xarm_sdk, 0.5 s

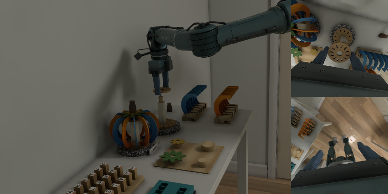R 345 -72 406, 0 0 -100, 0 -100 0, 110. L 464 502 171, 0 0 -100, 59 -81 0, 67. Base. Camera -688 1134 518, 87 -42 -27, -46 -89 -8
right.set_servo_cartesian([345.3, -72.5, 405.8, -180.0, 0.0, -0.1])
right.set_gripper_position(850)
left.set_servo_cartesian([464.4, 501.6, 170.9, 179.8, 0.2, 36.2])
left.set_gripper_position(517)
base.move(0.0, 0.0, 0.0)

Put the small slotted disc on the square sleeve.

right.set_servo_cartesian([345.2, -72.5, 406.1, -180.0, 0.0, -0.1])
left.set_servo_cartesian([483.9, 497.7, 160.4, 179.8, -0.1, 35.4])
left.set_gripper_position(483)
